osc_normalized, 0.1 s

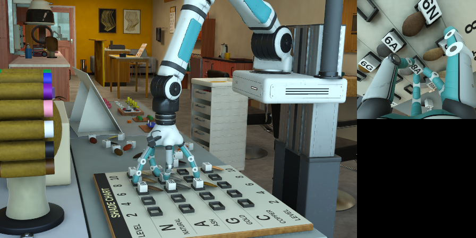R 478 261 43, 0 0 -100, 7 -100 0, 28, tips 0 -20 145, 89 -29 145, 13 19 145, -13 18 145, -89 -29 145. Base. Camera 684 1478 433, -19 -96 -18, -98 19 2

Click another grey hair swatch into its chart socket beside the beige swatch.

[-0.005, 0.002, -0.006, 0.000, 0.000, 0.000, 0.83, 0.000, -0.075, 0.059, 0.000, 0.000, 0.000, 0.045, 0.067, 0.054, -0.043, 0.060, 0.048, 0.000, 0.000, 0.000, 0.000, 0.000, 0.000]
